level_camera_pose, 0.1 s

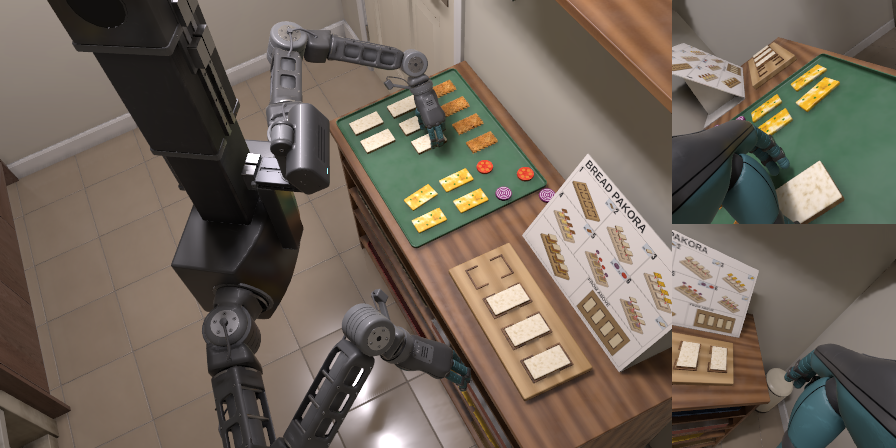R 4 1270 449, 0 100 0, 98 0 -21, 96, tips 15 -12 123, 21 106 124, 4 106 125, -13 107 122. L 46 1564 1262, 0 100 0, -42 0 91, 63, tips 15 -8 125, 23 -86 126, 7 -86 125, -10 -41 66. Base. Camera 2404, -12 84 53, 99 14 0
R501817362500600500598500479096t500500500i500500500m500500500r500500500 L511891565500600500458500591063t500500500i500500500m500500500r500500500 B500500500

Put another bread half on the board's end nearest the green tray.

L512895565500600500458500591053t500493500i500507500m500505500
